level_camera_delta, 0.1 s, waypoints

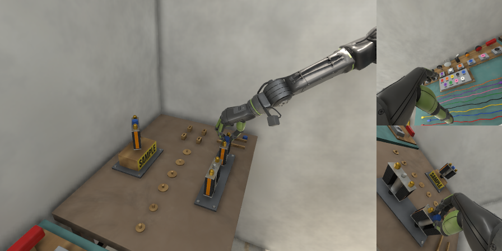R 148 424 620, -8 98 18, -99 -10 11, 9, tips 14 33 124, 24 57 124, 4 58 124, -10 43 56, -22 42 51. L -132 165 -168, 0 100 0, 99 0 -14, 96, tips 15 12 123, 21 -106 124, 4 -106 125, -13 -107 122, -28 -104 102. Base. Camera 547, 2 52 85, 100 -3 0

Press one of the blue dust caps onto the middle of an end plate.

R500499502500500498491t505533485i497487495m501486493r500500500l500500500 L498500503500500500500 B500500500
